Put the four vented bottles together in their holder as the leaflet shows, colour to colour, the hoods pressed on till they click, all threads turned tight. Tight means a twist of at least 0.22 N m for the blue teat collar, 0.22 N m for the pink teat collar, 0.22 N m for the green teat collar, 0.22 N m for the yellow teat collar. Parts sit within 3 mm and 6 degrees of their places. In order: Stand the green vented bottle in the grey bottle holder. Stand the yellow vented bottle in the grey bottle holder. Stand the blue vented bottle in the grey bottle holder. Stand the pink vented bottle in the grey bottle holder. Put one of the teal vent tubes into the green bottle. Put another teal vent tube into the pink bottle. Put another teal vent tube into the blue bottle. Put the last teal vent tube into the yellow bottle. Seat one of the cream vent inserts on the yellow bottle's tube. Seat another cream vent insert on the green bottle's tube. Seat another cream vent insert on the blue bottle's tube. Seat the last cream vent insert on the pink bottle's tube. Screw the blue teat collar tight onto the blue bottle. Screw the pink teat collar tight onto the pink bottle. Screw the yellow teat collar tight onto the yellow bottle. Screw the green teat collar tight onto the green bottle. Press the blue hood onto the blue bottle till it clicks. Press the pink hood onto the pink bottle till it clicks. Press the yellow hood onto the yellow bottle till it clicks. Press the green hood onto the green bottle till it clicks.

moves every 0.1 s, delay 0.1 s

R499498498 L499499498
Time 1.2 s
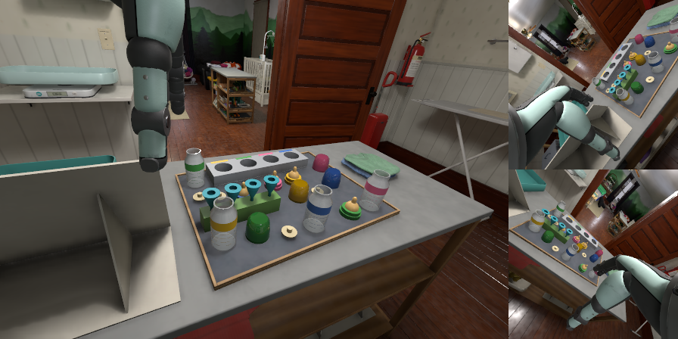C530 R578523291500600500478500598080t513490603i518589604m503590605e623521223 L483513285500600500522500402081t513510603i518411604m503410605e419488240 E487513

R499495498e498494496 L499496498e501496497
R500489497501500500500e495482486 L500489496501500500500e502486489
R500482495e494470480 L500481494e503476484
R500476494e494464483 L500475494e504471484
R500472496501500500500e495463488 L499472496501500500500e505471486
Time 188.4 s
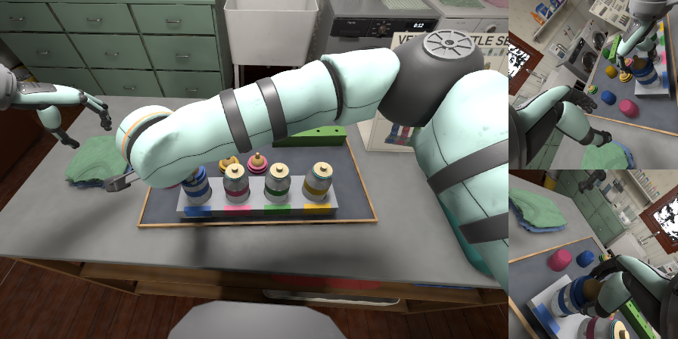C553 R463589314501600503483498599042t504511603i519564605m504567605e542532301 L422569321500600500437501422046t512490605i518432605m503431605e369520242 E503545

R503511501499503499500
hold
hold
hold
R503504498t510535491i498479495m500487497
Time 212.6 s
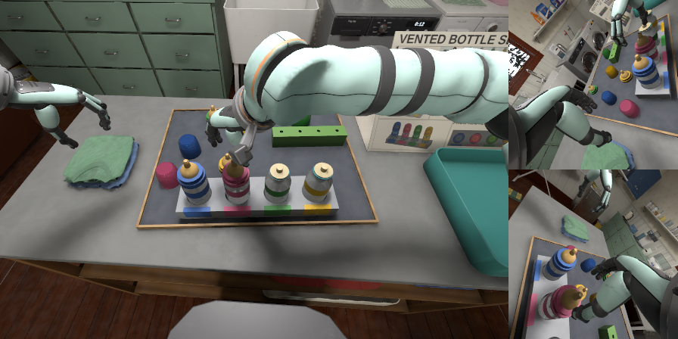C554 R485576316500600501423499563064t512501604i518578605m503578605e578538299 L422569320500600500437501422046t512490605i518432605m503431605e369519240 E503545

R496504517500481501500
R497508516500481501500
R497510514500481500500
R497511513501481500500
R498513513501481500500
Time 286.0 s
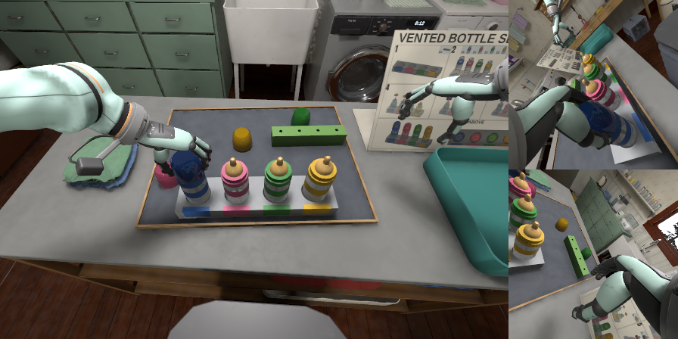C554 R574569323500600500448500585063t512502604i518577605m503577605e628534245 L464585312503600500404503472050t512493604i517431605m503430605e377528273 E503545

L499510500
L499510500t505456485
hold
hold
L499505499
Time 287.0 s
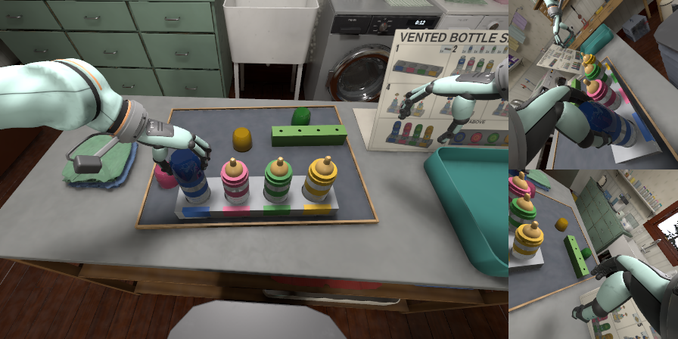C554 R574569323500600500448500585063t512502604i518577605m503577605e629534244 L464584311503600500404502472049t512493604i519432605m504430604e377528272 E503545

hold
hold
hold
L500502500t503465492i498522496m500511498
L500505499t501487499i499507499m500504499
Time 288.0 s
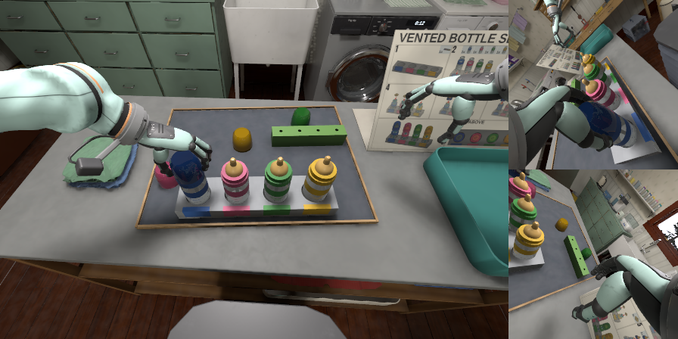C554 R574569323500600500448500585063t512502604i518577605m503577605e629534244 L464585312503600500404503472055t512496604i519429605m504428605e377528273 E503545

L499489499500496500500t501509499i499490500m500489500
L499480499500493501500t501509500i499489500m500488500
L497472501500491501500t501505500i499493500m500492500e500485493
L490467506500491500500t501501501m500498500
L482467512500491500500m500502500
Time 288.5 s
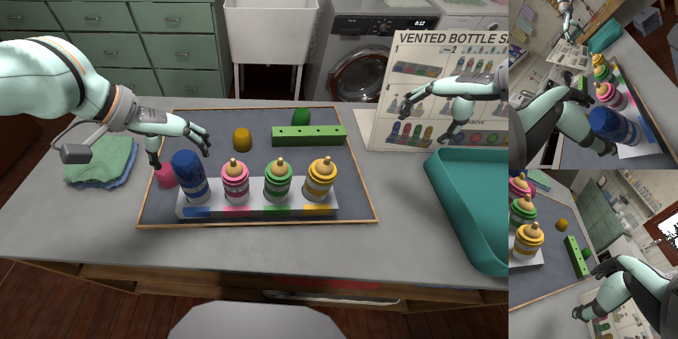C554 R574569323500600500448500585063t512502604i518577605m503577605e629534244 L463575312502600500408502461076t512505604i518418605m504416605e377524270 E503545

L472484518500490501500
L465504524500490501500t500499500
L466523523500491500500
L472535519501491501500
L479542514501490501500
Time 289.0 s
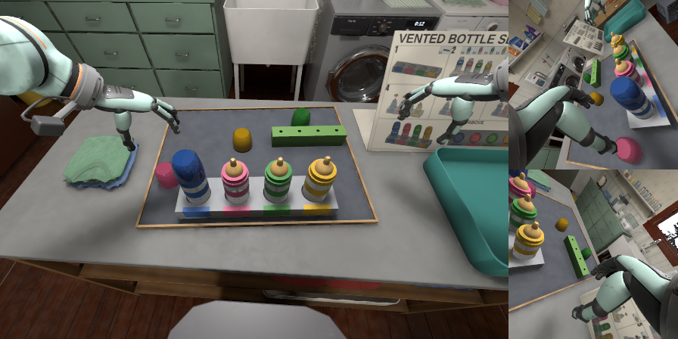C554 R574569323500600500448500585063t512502604i518577605m503577605e629534244 L447576324502600500417501445073t513504604i518418605m504418605e373524263 E503545

L485545509500490501500
L491542505500491501500
L495534502501491501500
L498524500501492501500e502506507
L500515499501494501500e503504507
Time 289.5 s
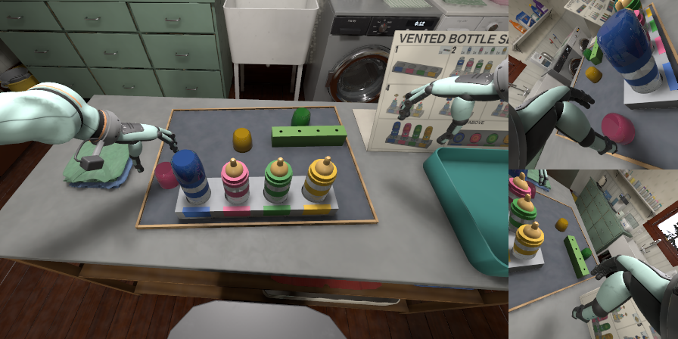C554 R574569323500600500448500585063t512502604i518577605m503577605e629534244 L441598328500600500428500431073t513504604i518418605m504418605e372530265 E503545

L501507499e501503504
L501501499500499500500e501502503
Le501500502
hold
L500501499
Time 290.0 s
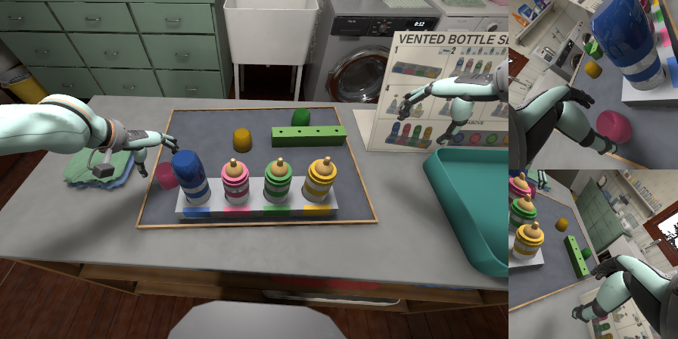C554 R574569324500600500448500585063t512502604i518577605m503577605e629534244 L441602328499600500431500427073t513504604i518418605m504418605e373532267 E503545

L500511498
L500521498
L499524499
L500522499500500499500
L500516499
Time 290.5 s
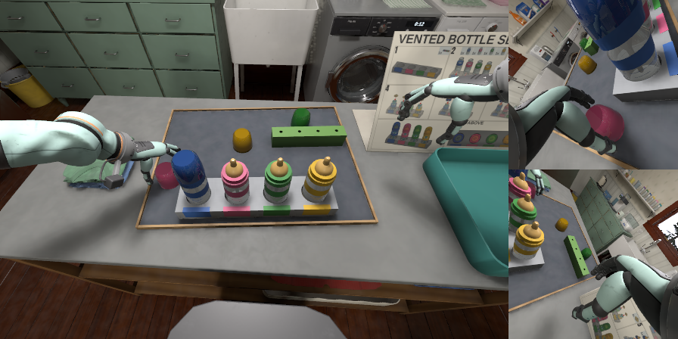C554 R574569324500600500448500585063t512502604i518577605m503577605e629534244 L441611328500600500431500428073t513504604i518418605m504418605e373535269 E503545

L500508499
L500502499
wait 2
Lt500496500i500504500m500504500
Lt500490500i500509500m500509500
Lt500487500i500513500m500513500
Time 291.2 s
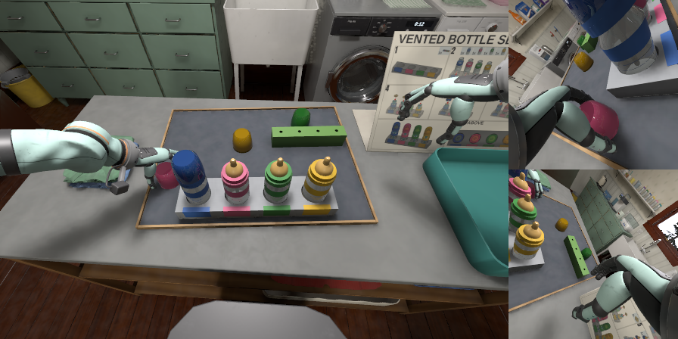C554 R574569323500600500448500585063t512502604i518577605m503577605e629534244 L441615328500600500431500428072t513503604i518418605m504419605e373538270 E503545

Lt500487500i500513500m500513500
Lt500497500i500502500m500501500
Lt500491500i500504500m499500500
Lt500484499i500507500m500501500
Lt501482499i500510500m500505500
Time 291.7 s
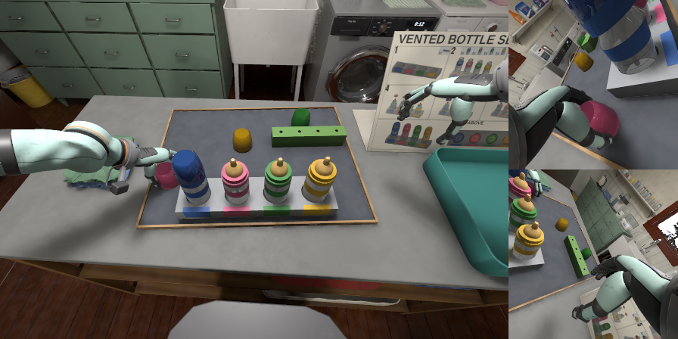C554 R574569323500600500448500585063t512502604i518577605m503577605e629534244 L441615328500600500431500428052t513493604i518428605m503428605e373538270 E503545

Lt501483498i500512499m500507499
L500496499500501500500i499513499m500508499
L500491499500503500500t501484498
L500484499500505500500
L500476499500508500500
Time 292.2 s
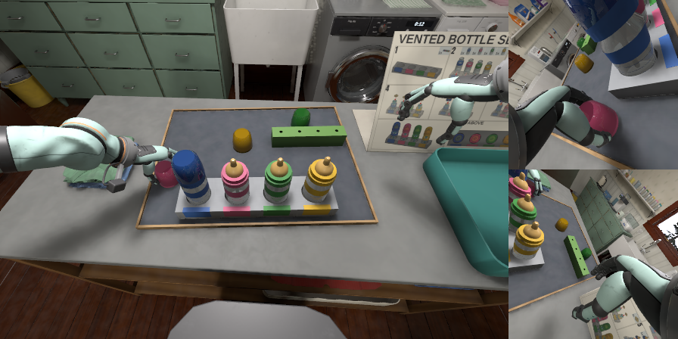C554 R574569323500600500448500585063t512502604i518577605m503577605e629534244 L441612328500600500429500430048t513491604i517430605m503430605e373537270 E503545

L500467499500509500500
L500460498500509500500
L502454498500509500500
L505451498500509500500
L507450496500509500500
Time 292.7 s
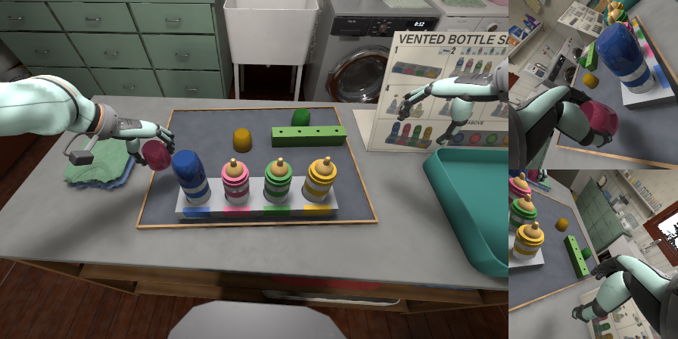C554 R574569323500600500448500585063t512502604i518577605m503577605e629534245 L441592328500600501418500443048t513491605i517430605m503430605e372530265 E503545

L511450495499510500500e505485501
L517452494499509500500
L523455492500509500500
L530463488500509500500
L537471485500509500500
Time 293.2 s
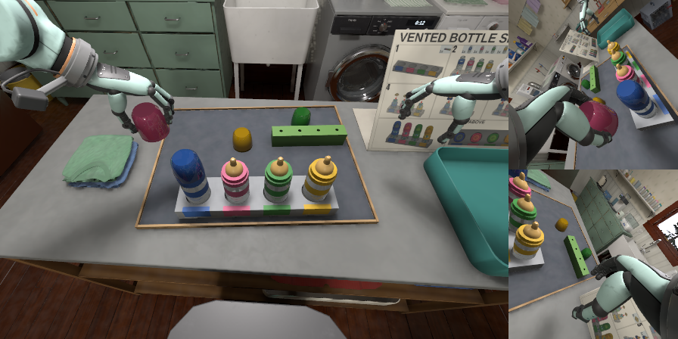C554 R574569323500600500448500585063t512502604i518577605m503577605e629534244 L451566325500600501409500458048t513491605i517430605m503430605e375522266 E503545

L543482484500509500500
L546494483499509499500
L545505483499509499500
L543511484500509499500e524498527
L536515486501509500500
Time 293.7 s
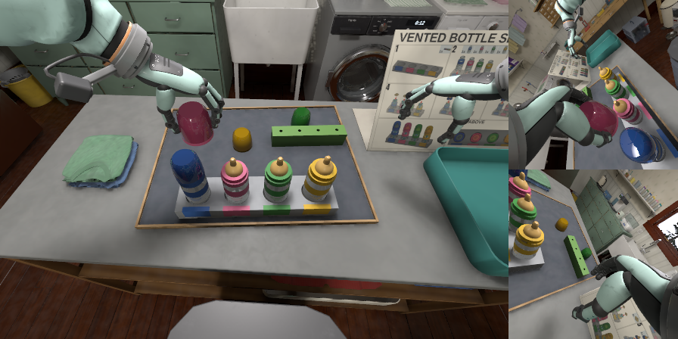C554 R574569323500600500448500585063t512502604i518577605m503577605e628534244 L475562316500600500403499475048t513491605i517430605m503430605e385518279 E503545

L527516489501509500500
L517513492500508499500
L509510495500506499500
L503505497
hold
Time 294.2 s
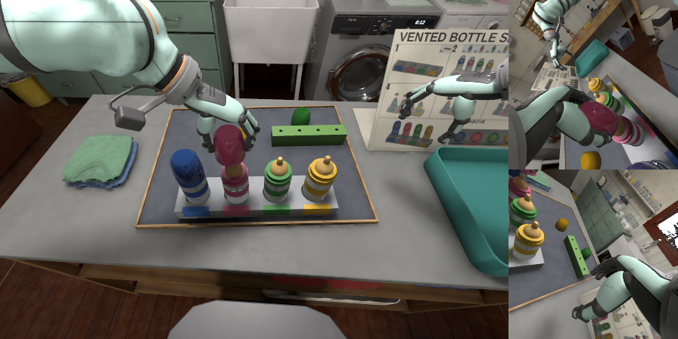C554 R574569323500600500448500585063t512502604i518577605m503577605e628533244 L486569312499600500401499489048t513491605i517430605m503430605e394520288 E503545

L499499499
hold
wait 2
L498506500500500496500
L497514500500500493500
L495517499501500490500
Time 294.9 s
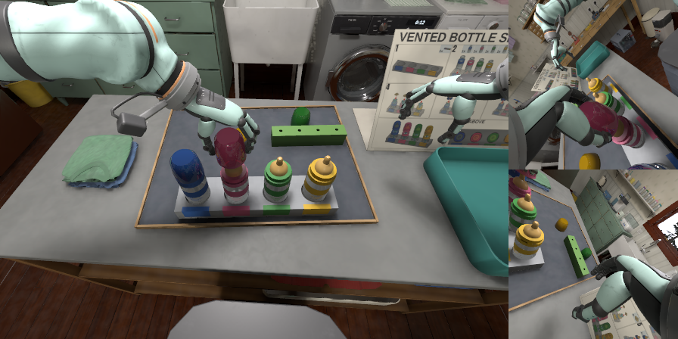C554 R573569323500600500448500585063t512502604i518577605m503577605e628534244 L486572312504600500401504489048t513491605i517430605m503430605e392522288 E503545

L493516499502500489500
L494514498501500490500
L497511498501500491500
L498508499
L500505499
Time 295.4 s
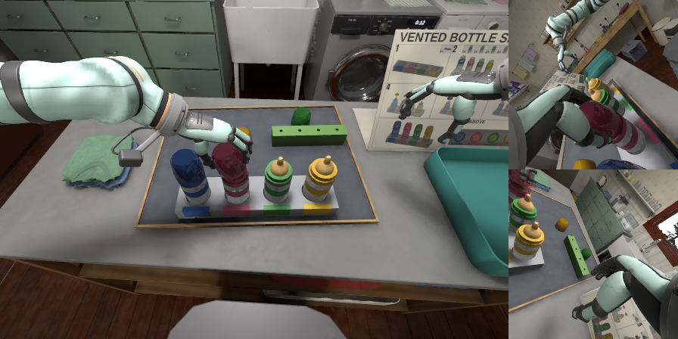C554 R574569323500600500448500585063t512502604i518577605m503577605e629533244 L485580312521598502403521489050t513492604i517430605m503430605e385532285 E503545

L503502499t501482498m501505499
L504500499
L503500500500500502500
L502501499499500505500
L502502499499500509500
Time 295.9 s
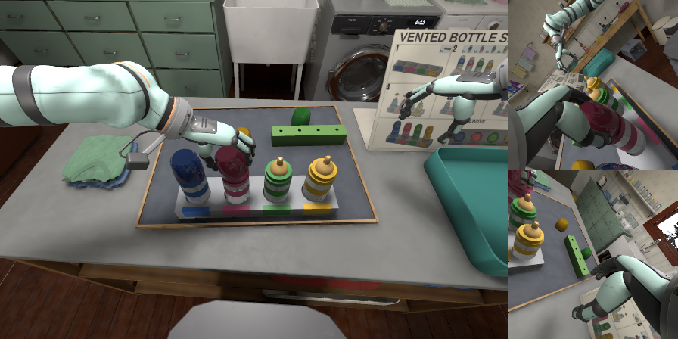C554 R574569323500600500448500585063t512502604i518577605m503577605e629534244 L486582312519598502402519489051t513493604i518429605m503429605e386533286 E503545

L503502499499499511500
L503503499499500511500
L501504499499500509500e512491508
Le508493504
hold
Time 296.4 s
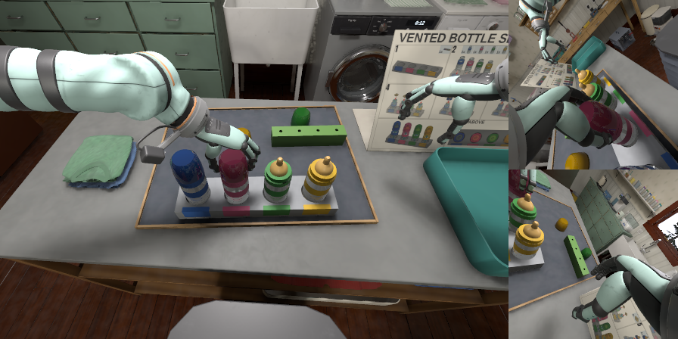C554 R574569323500600500448500585063t512502604i518577605m503577605e628534244 L486585312501600499401501488051t513493604i518429605m503429605e393528291 E503545

hold
hold
L499503499t502477497i499515498m500507499
L499505499t503464491i499524496m500512498
L499507499t504456486i499529493m501515497
L499509499m501515497
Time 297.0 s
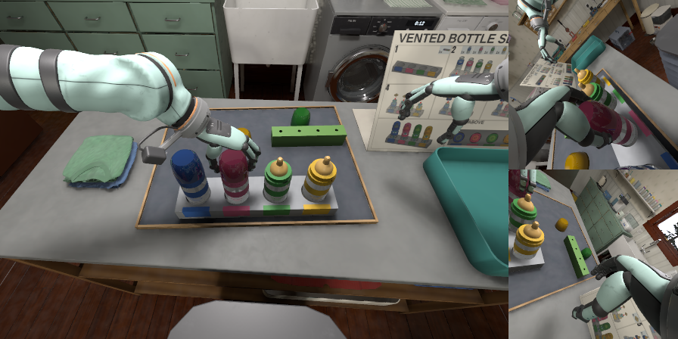C554 R574569323500600500448500585063t512502604i518577605m503577605e628534245 L487585312501600500401501488050t512492604i517430605m503430605e394527292 E503545

L499510500t504456485i500530493
L499510500
hold
hold
L499505499
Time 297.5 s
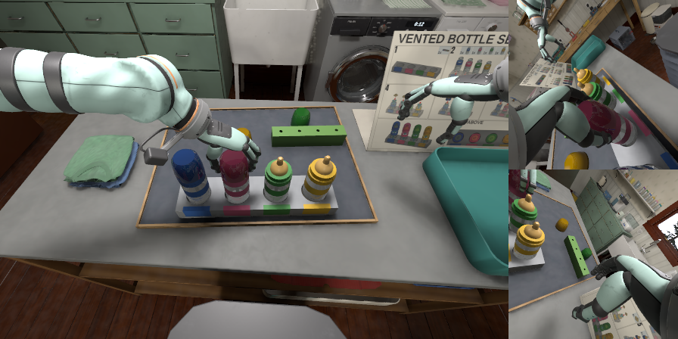C554 R574569324500600500448500585063t512502604i518577605m503577605e629534245 L487586313502600500401502488049t512492604i518430605m503430604e394528292 E503545

L499500499
L499496499
L499493499
L499493498
hold
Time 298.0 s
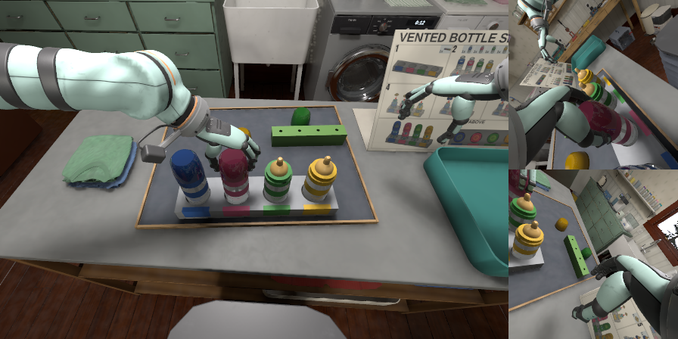C554 R574569323500600500448500585063t512502604i518577605m503577605e628534244 L486584312501600499401501488049t511492604i519430605m504430605e394527291 E503545

hold
hold
hold
L500502500t504465492i498523496m500512498
L499505499t501488499i499508499m500504499
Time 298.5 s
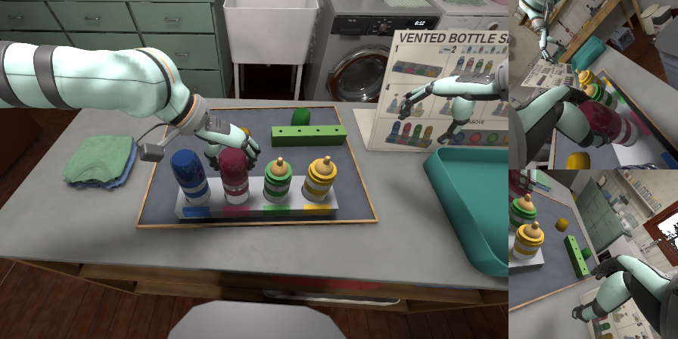C554 R574569323500600500448500585063t512502604i518577605m503577605e628534244 L486583312501600500401501488049t511492604i519430605m504430605e394527291 E503545

L499503499t500501500i500499500m500499500
Lt500501500i501499500
Lt500501500i501498500m500498500
L499499499t500501500i500498500m500498500
L499495499500498501500t500505499i500495500m500494500
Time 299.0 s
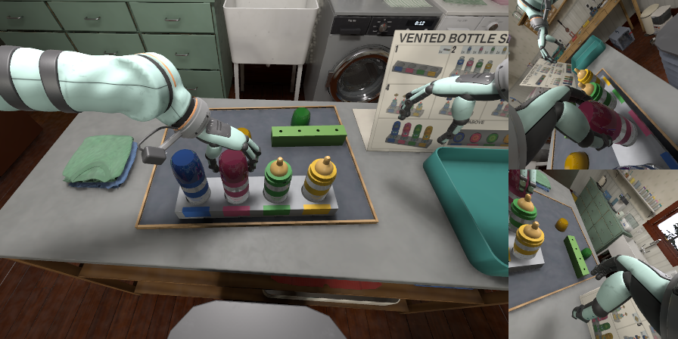C554 R574569323500600500448500585063t512502604i518577605m503577605e628534244 L486585312501600500401501488054t511495604i519428605m504428605e394528291 E503545

L499489500500496501500t501510499i499490500m500489500
L500481502500494500500t501510500i499489500m500489500
L500476508500492500500t501506500i499494500m500494500
L500481522500490500500t501501501i499500500m500499500
L501491536500490500500m500502500
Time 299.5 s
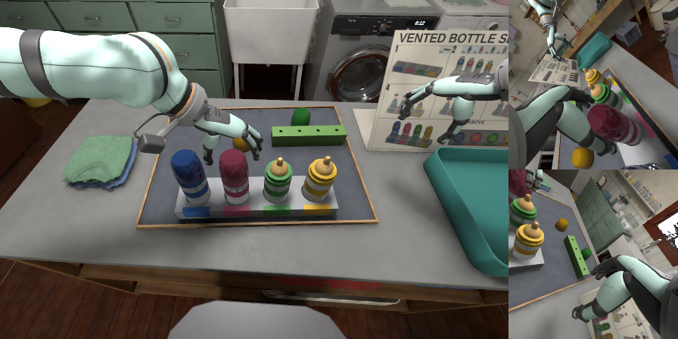C554 R574569323500600500448500585063t512502604i518577605m503577605e628534244 L486578314500600500402500479076t512505604i518416605m504416605e394523290 E503545

L501503544501491500500
L501513546501490500500
L500520545501490500500e517514515
L500524544501490500500e518516515
L500527541501490500500e519519515
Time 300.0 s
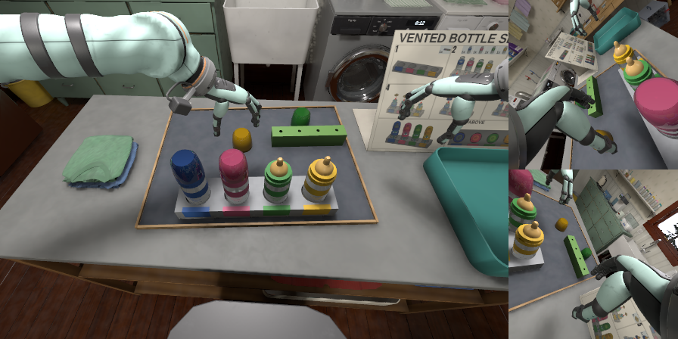C554 R574569323500600500448500585063t512502604i518577605m503577605e628534244 L487581338500600499408500462073t513504605i518418605m504418605e401527296 E503545

L501530538501491500500e520519514
L500529530502491500500e517517511
L500527521502490500500
L500520511501492500500
L499514504501494500500
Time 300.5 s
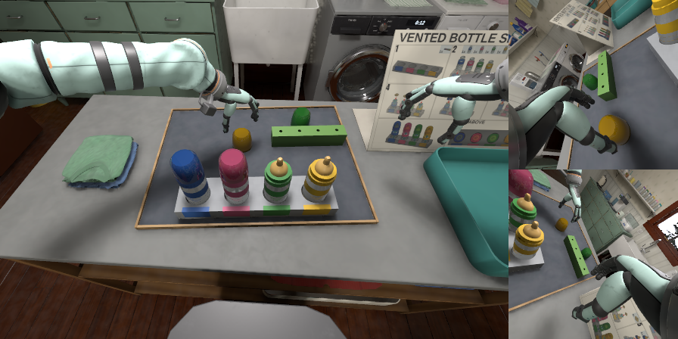C554 R574569323500600500448500585063t512502604i518577605m503577605e628533244 L488597357500600499416500445073t513504605i518418605m504418605e410536302 E503545

L499507501
hold
hold
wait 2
L499499498
L498499498
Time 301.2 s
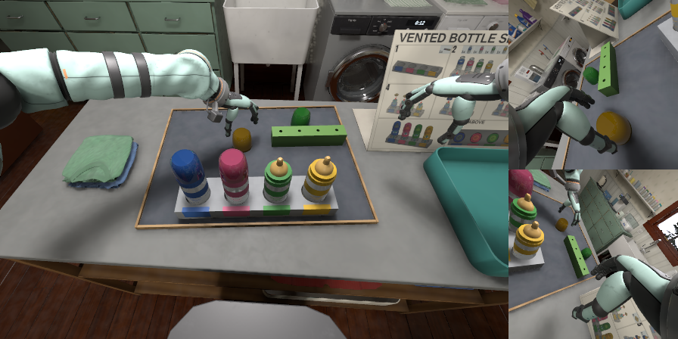C554 R574569323500600500448500585063t512502604i518577605m503577605e628534244 L488601358500600500419500441073t513504605i518418605m504418605e412537303 E503545

L498499499
hold
hold
L499511499500499500500
L499523499
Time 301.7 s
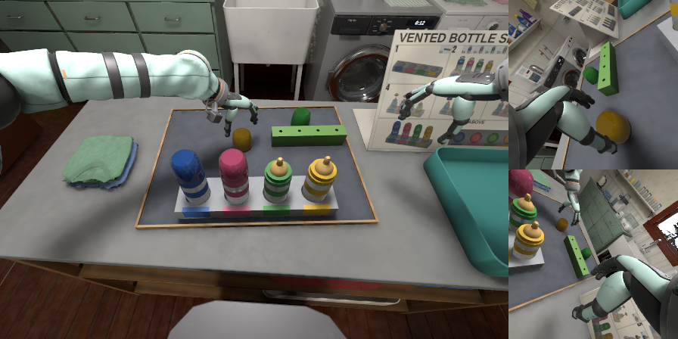C554 R574569323500600500448500585063t512502604i518577605m503577605e628534244 L488602358500600500419500441073t513504605i518418605m504418605e411537303 E503545

L500525499
L499522499
L499515498
L499507498501500500500
L499502499
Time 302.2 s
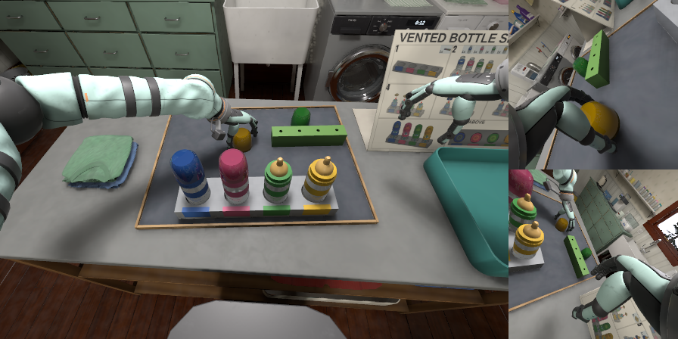C554 R574569323500600500448500585063t512502604i518577605m503577605e628534244 L488614358500600500420500440073t513504605i518418605m504418605e413544304 E503545

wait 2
Lt500498500i500502500m500503500
Lt500492500i500508500m500509500
Lt500489500i500511500m500512500
Lt500489500i500511500m500512500
Lt500490500i500510500m500510500
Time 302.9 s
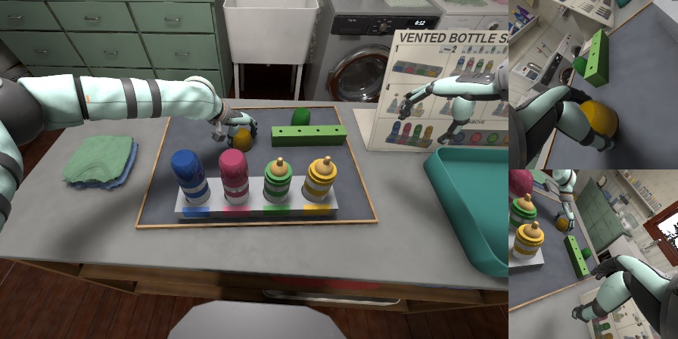C554 R574569323500600500448500585063t512502604i518577605m503577605e628534244 L488614358500600500420500440060t513497605i517425606m504425605e413545304 E503545

Lt500501500i500499500m499500500
Lt500494500i500502500m500501500
Lt500487499i500506499m500502499
Lt501482499i500510499m500505499
L499495498500502500500t501484499
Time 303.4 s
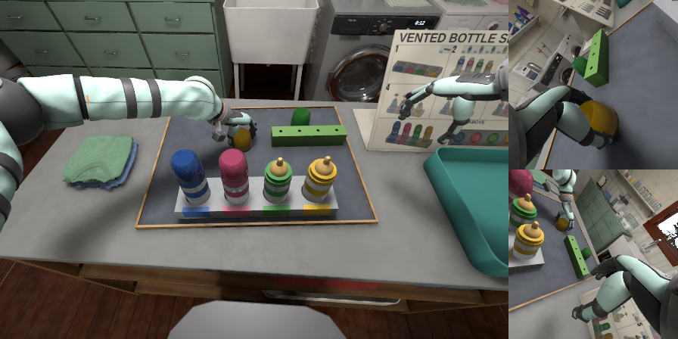C554 R574569323500600500448500585063t512502604i518577605m503577605e628534244 L488614358500600500420500440051t513493605i518429605m503429605e413545304 E503545

L500491498500505500500t501483498i500512499m500508499
L501484497500509500500
L502476495500513500500
L507468491500515500500
L513464485500515500500e504488501
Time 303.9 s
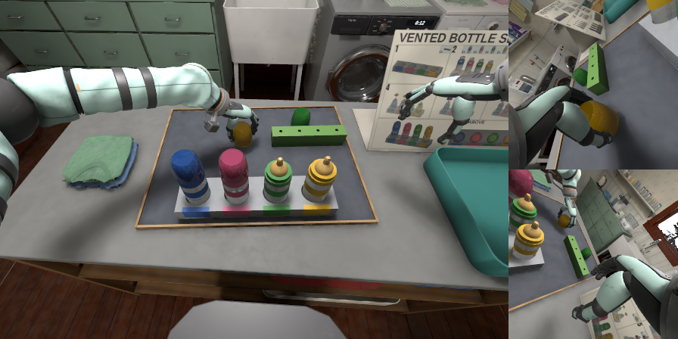C554 R574569323500600500448500585063t512502604i518577605m503577605e628534244 L489606357500600500411500454048t513492605i518431605m503431605e412544304 E503545

L518462479499515500500e506484501
L522460475499515500500
L526462472500515500500
L528465469500515500500
L528468468499515500500
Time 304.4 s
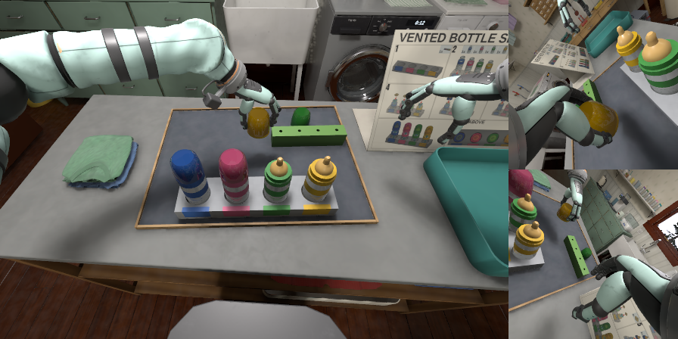C554 R574569323500600500448500585063t512502604i518577605m503577605e628534244 L501586344500600501402500482048t513492605i518431605m503431605e415535304 E503545

L529470468499515500500
L530471466500515499500
L531474465500515499500e525487503
L532478465499515500500
L531482465499515500500
